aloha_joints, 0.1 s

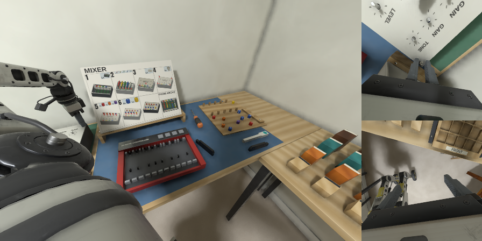R joints 34 100 -13 119 -71 104 -153, 294 -407 248, 0 0 -100, 0 -100 0, 110. L joints 42 115 -78 71 -60 67 133, 149 712 98, 0 0 -100, -2 100 0, 17. Torso joints 393. Base. Head 40 37. Camera 107 56 459, 61 51 -61, 64 -77 0
[0.732, 2.005, -1.356, 1.239, -1.044, 1.172, 2.326, 0.15, 0.598, 1.753, -0.225, 2.074, -1.247, 1.823, -2.671, 1.00, 0.393, 0.000, 0.000, 0.000, 0.699, 0.650]

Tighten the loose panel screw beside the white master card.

[0.671, 2.010, -1.338, 1.239, -1.002, 1.150, 2.731, 0.00, 0.597, 1.753, -0.224, 2.075, -1.247, 1.823, -2.670, 1.00, 0.393, 0.000, 0.000, 0.000, 0.699, 0.650]
